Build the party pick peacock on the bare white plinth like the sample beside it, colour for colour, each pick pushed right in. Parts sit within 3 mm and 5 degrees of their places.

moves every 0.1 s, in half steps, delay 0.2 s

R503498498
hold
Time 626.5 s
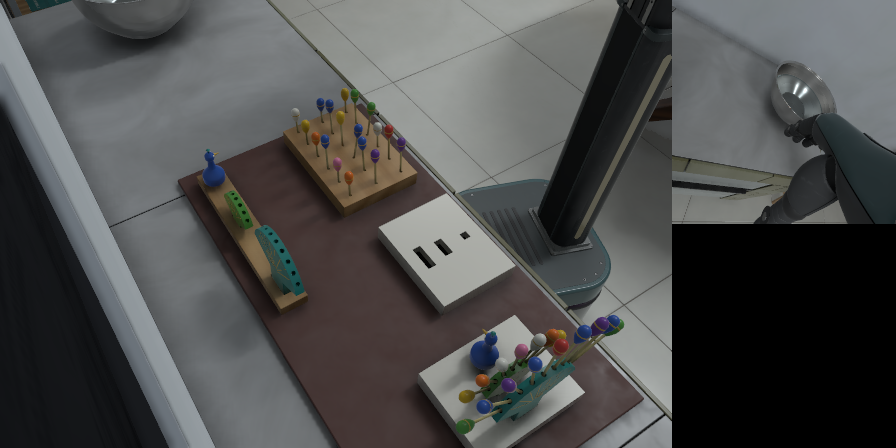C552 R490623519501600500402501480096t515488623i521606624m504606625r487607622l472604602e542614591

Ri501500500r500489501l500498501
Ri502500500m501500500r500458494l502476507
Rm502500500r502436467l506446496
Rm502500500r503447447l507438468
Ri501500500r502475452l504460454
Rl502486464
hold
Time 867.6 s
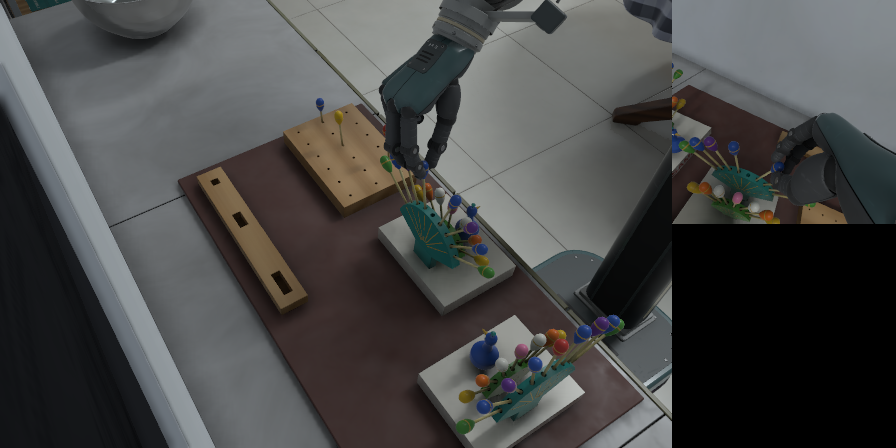C552 R527632375509595471413493451005t515537624i525560626m506554624r490543556l478542551e541573483

R502488499i499502499m500506500r500498506l500499504
R501478502i499499500r500499504l501498506
R500472512r500497504
R496482537503498501500r500498503l501499504
R492500562507498500500r500499503l500500502e520506555
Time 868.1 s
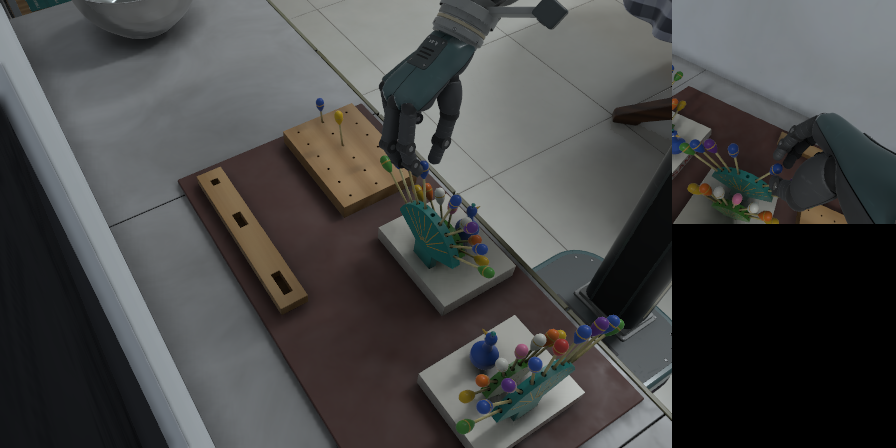C552 R527630375509595471413494451016t515532624i524564625m506562625r490541561l478540555e542572483

R489520578513500502500r500500502l500500502e522512559
R489534582517500502500m501500500r500500502e522518554
R490542584519500501500r500501502
R490544584519498501500
R489548582517498502500
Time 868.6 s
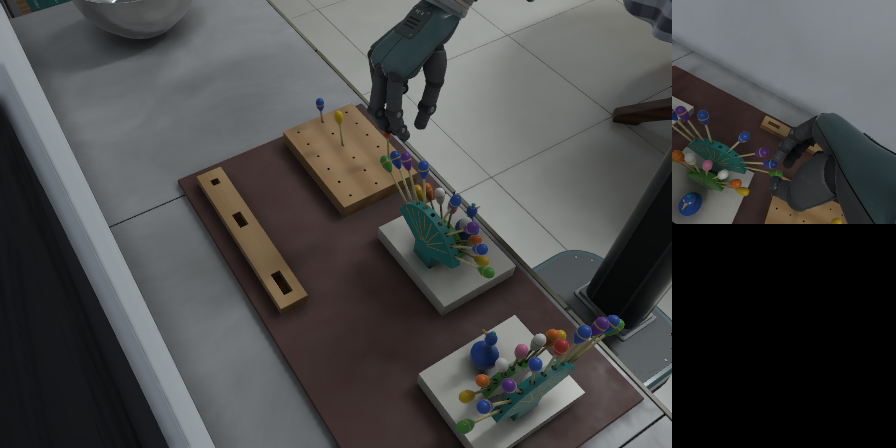C552 R524632392509597479414497449016t515532624i523562625m506562625r490539564l479539559e546574497

R490550575517500502500
R492548555513500502500
R498542533
R502526515
hold
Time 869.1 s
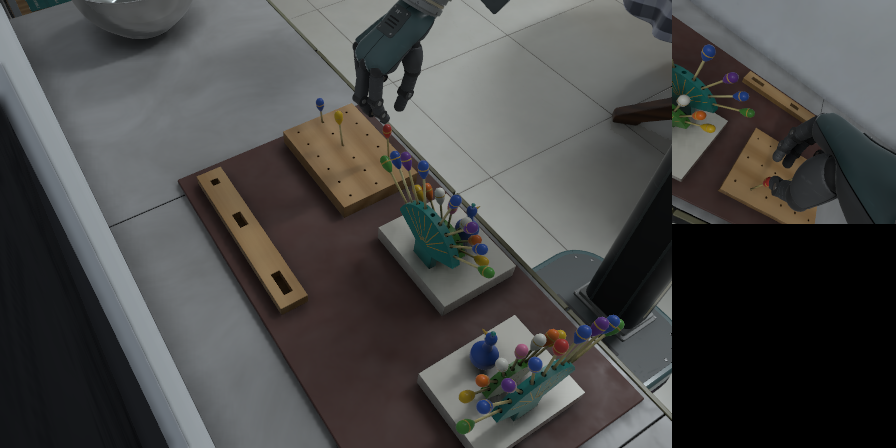C552 R520645413508599493414503449016t515532624i523562625m507562625r490540566l479539559e552583509

hold
hold
R502506496
R503514494497502499500
R504520495
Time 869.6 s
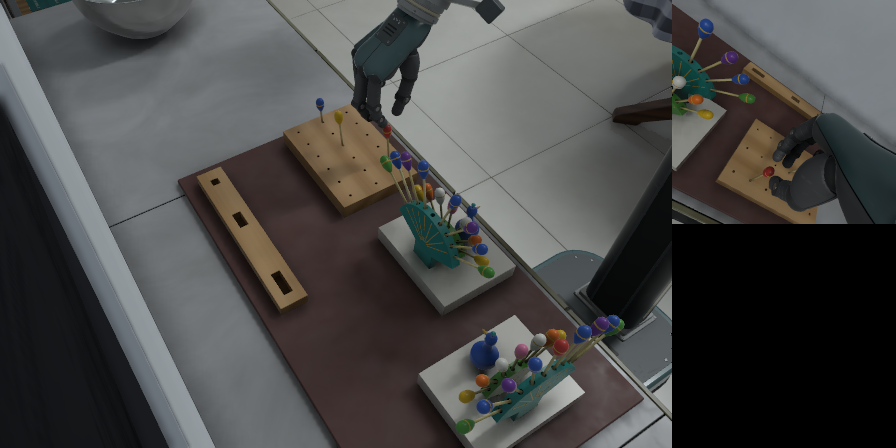C552 R520648415507600494414503448016t515532624i523562625m507562625r490540566l479539559e553584511

R505520497t500502500i500497500m500498500
R506516499t500504500i500495500m500496500
R503510498i500495500m500496500
R503506498t500504500i500494499m500496500
Rt500503500i500494499m500495500
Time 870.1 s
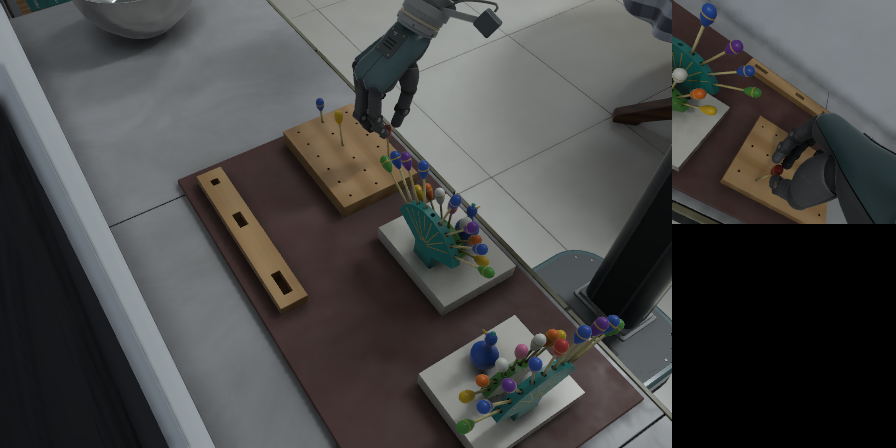C552 R521653414508599493414503449011t515534624i524559626m507560625r490540566l479539559e552586510

Rt500499500i500498500
Rt501505498i499499499m499499499
Rt502513495i499497498m499497497r500500497l500500498
R503498501l501500497
R502490499t501511497i499495498m500496498
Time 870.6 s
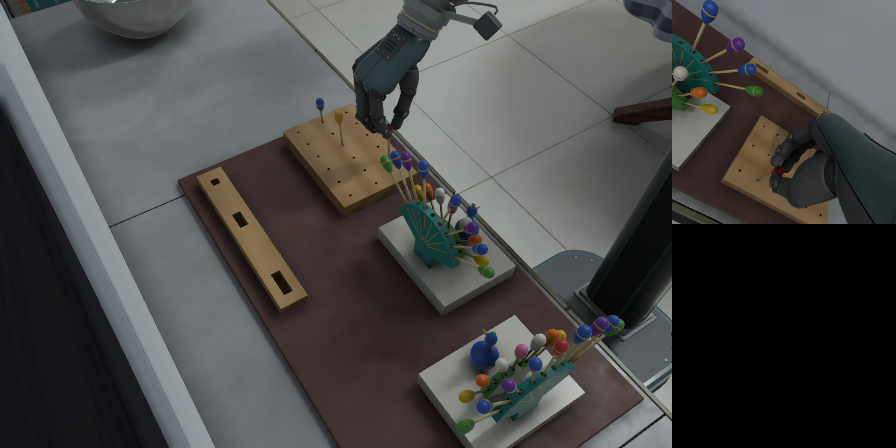C552 R521654414508599493414503449006t515535624i523556625m506557625r490540566l479539559e552586510

R502482499i499494498r500500497l501501497
R500472500
R502462499m500495498r500500497l500500498
R514444480t501511497i498493498m500494498r500500497l500500498
R528428461501500502500t501511496l500500498e488464475
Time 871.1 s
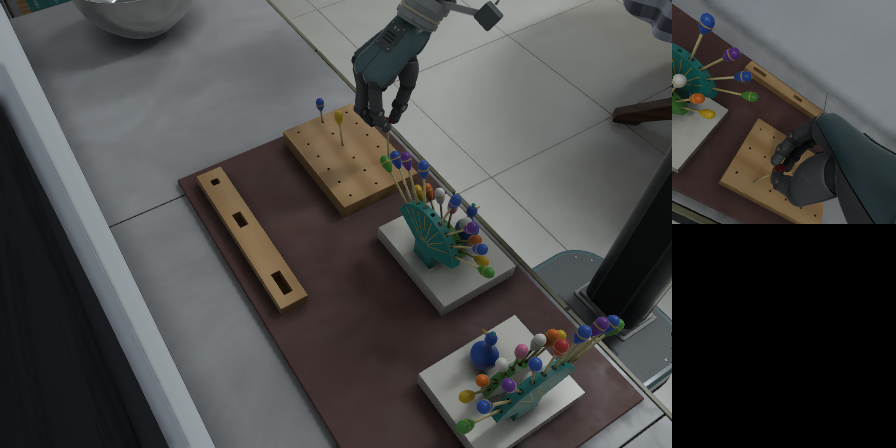C552 R520649414508599493414503449004t515537624i524556625m506557625r490540561l479540555e552585510

R540420445503500505500r500501497l500501498e482450460
R546420439502500508500t501512495l500501498e481446451
R546426432501500506500m499494497e480446440
R541432426501500506500t501514495i499492497m499493497r499501499l500501499e480444429
R529446414501500506500l500501499e480444412
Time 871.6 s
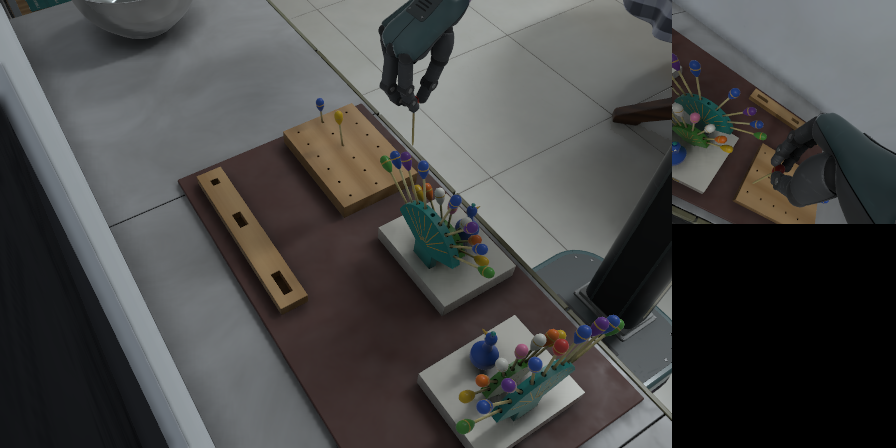C552 R528630402504600494414500449004t515537623i523556625m507557625r491541557l479541552e549575502

R516460403503498505500r499501499
R503478397501498506500r500502499
R494498400501500506500
R492518422
R495528447499500503500e492504445
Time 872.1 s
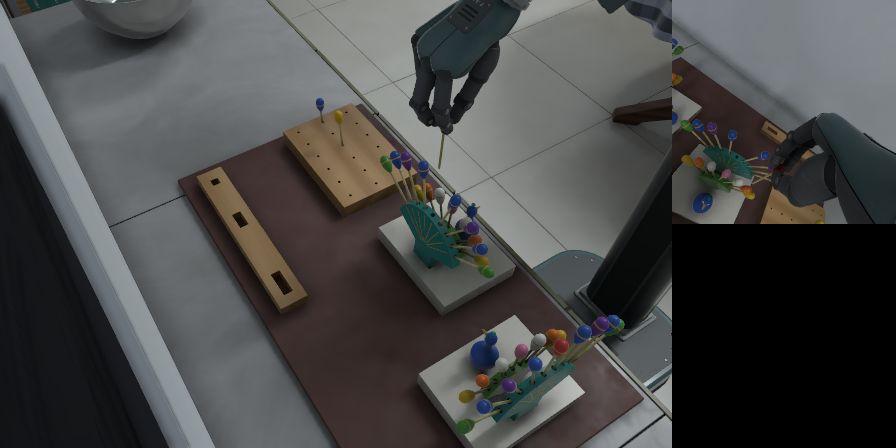C552 R532620378498600496414496449003t515538623i524554625m506557625r490542556l478542551e544561477

R498520476
hold
hold
hold
R503506498498500504500
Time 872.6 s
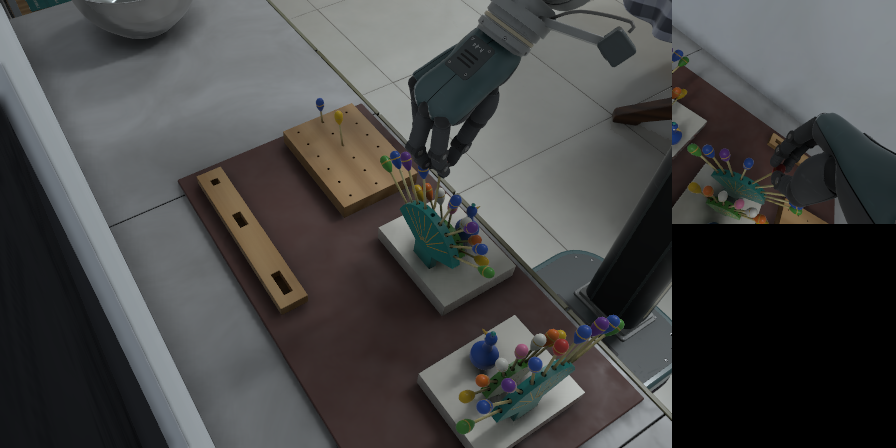C552 R531624368497600496414495449003t515538623i524554625m506557625r490543556l478542551e542561464

R505510497497500506500
R506508499
R504504500
R502504499
R502504499
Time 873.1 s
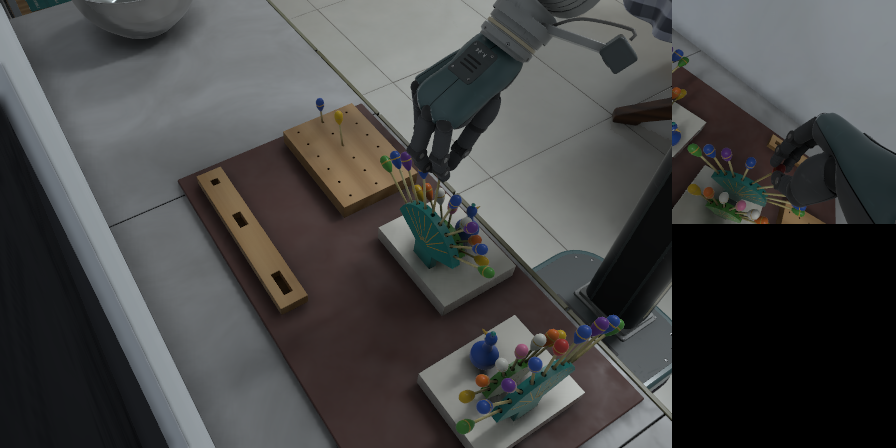C552 R531625368494600495414492449003t515538623i524554625m506557625r490543556l478542551e542562463

R503504498m500492496
R504506500
R504506500
hold
R502506499
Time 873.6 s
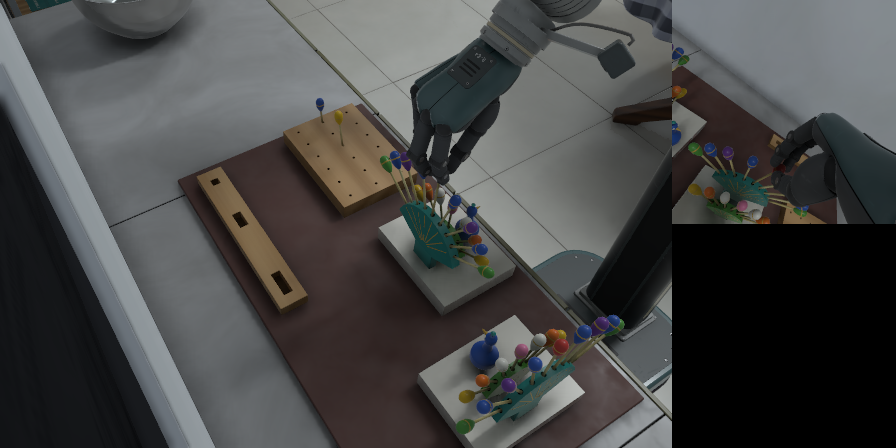C552 R531627368494600495414492449003t515538623i524554625m506557625r490543556l478542551e542563463

R502508499
hold
R504506500
hold
R503506501
hold
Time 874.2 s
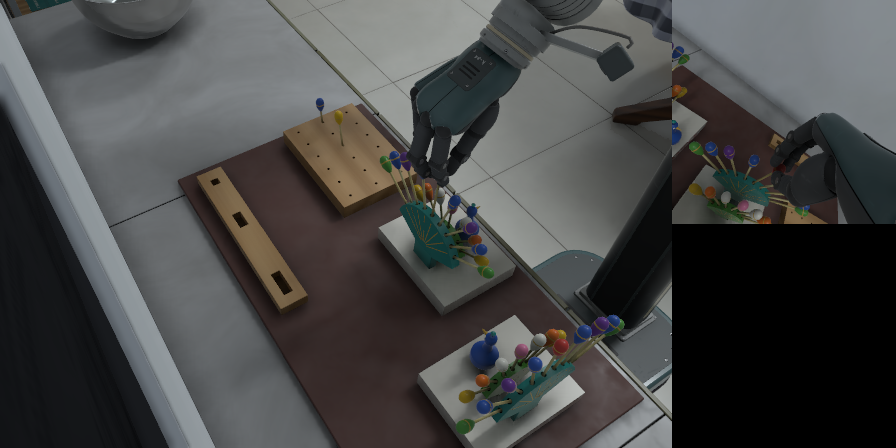C552 R531627368494600494414492449003t515538623i524554625m506557625r490543556l478542551e541563463

hold
R502504499
R502504499502500499500
hold
R503506498
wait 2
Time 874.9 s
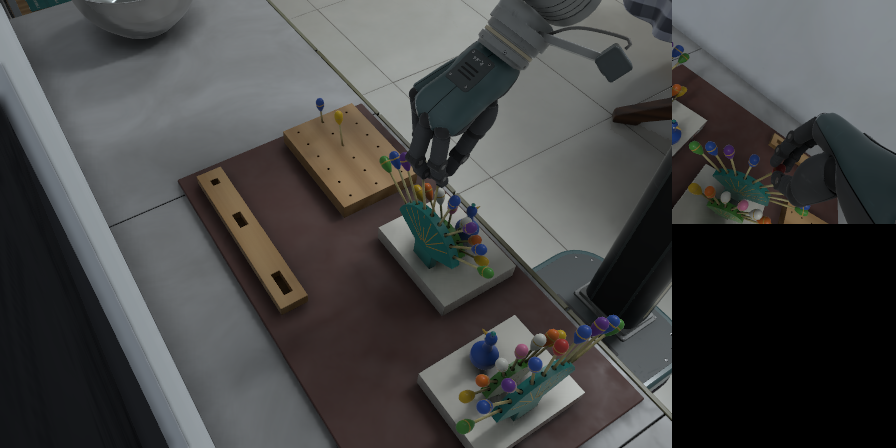C552 R531628368494600495414492449003t515538623i524554625m506557625r490543556l478542551e541563463

R503506501
hold
R504506500
hold
R503506501
hold
R503506501
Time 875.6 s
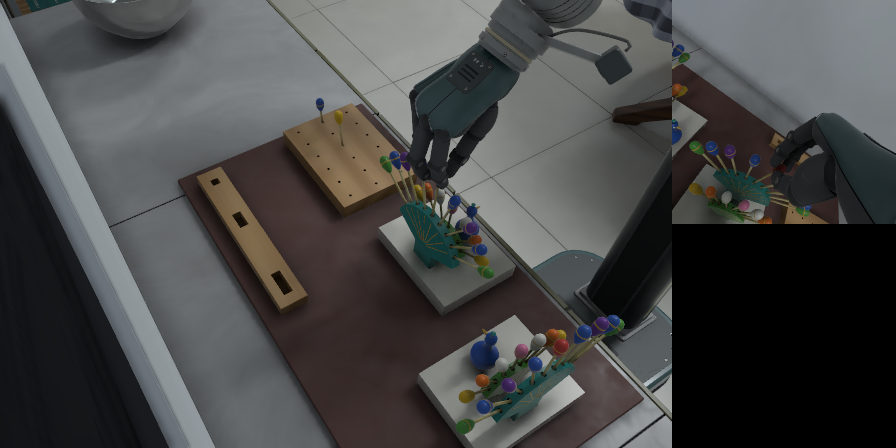C552 R531628368494600495414492449003t515538623i524554625m506557625r490543556l478542551e541563463

R504508500
hold
Rt502513495i497492497
R502508499
hold
hold
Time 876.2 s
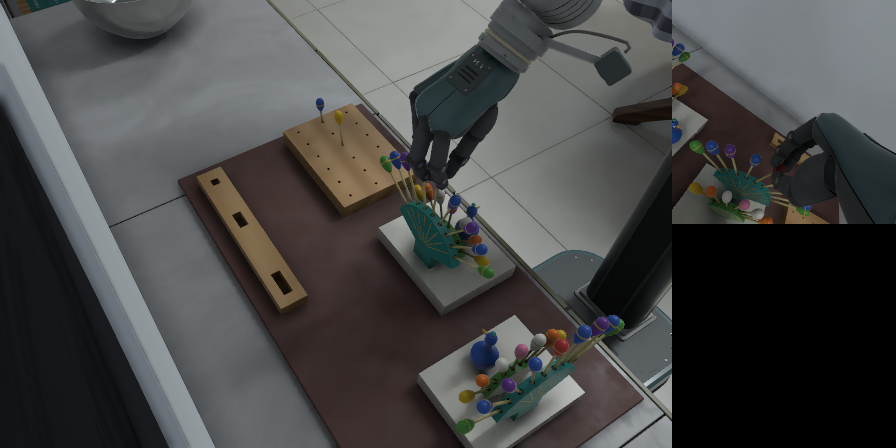C552 R531629368494600495414492449003t515538623i524554625m506557625r490543556l478542551e541564463

R504506500
R504506500
hold
R503506501
R503506501
hold
R504506500
hold
R503506501
R502506499
